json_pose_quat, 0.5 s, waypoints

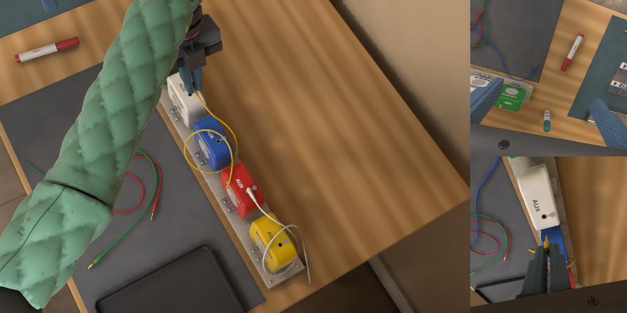R 1004 -206 168, -2 -25 -97, 99 -11 0, 6. L 854 31 299, 0 0 -100, 0 100 0, 110. Camera 764 -611 1004, 25 28 -93, 83 -56 6
{"right": {"position": [1.004, -0.206, 0.168], "rotation": [0.086, 0.738, 0.662, -0.094], "gripper": 0.006}, "left": {"position": [0.854, 0.031, 0.299], "rotation": [0.001, 0.000, -1.000, -0.001], "gripper": 0.110}}

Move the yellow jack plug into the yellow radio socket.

{"right": {"position": [0.995, -0.317, 0.195], "rotation": [0.086, 0.738, 0.662, -0.098], "gripper": 0.000}, "left": {"position": [0.853, 0.031, 0.300], "rotation": [0.000, 0.000, -1.000, -0.001]}}
